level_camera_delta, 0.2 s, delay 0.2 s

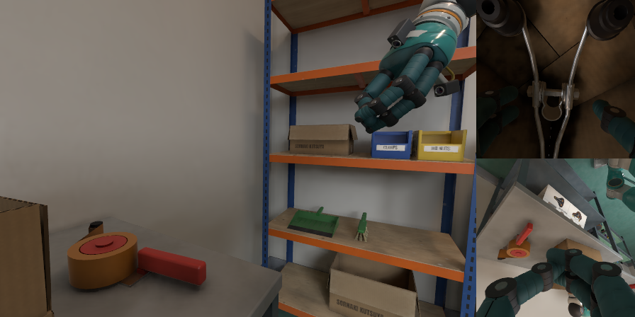R 175 -25 313, -61 77 -17, 25 -1 -97, 0, tips 0 1 142, 12 -1 144, -12 -1 144. L -249 178 140, 31 94 13, -42 1 91, 79, tips 0 49 146, 12 -48 147, -12 -48 147. Base. Camera 246, 0 9 100, 100 0 0

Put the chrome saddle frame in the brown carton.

R500500500t500520486i500483490m500483490 L511532504500500500501t500500500i500500500m500500500 B500500500
